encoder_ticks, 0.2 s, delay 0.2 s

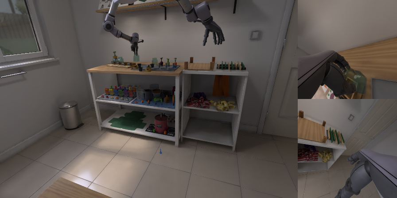R joints -42 67 107 27 -23 42, 354 -517 1130, 0 0 -100, 100 0 0, 96, tips 15 -12 123, 26 105 124, 5 106 125, -16 106 122, -40 102 103. L joints -32 17 97 -30 -65 101, 222 477 1005, 2 7 -100, -21 -97 -8, 43, tips 15 -16 124, 23 -73 125, 5 -74 125, -12 -43 55, -28 -40 51. Torso joints 783. Base. Camera -526 -1335 1206, 40 83 -37, 89 -46 -6
1571,2816,3261,2357,1785,2524,96,15,-12,123,26,105,124,5,106,125,-16,106,122,-40,102,103,1689,2241,3147,1705,1313,3194,43,15,-16,124,23,-73,125,5,-74,125,-12,-43,55,-28,-40,51,783,0,0,2048

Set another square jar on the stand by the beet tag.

1572,2814,3261,2356,1783,2524,96,15,-12,123,26,105,124,5,106,125,-16,106,122,-40,102,103,1522,2422,3097,1707,1471,3387,29,17,-39,120,22,-62,123,5,-62,121,-12,-43,56,-27,-40,51,783,0,0,2048
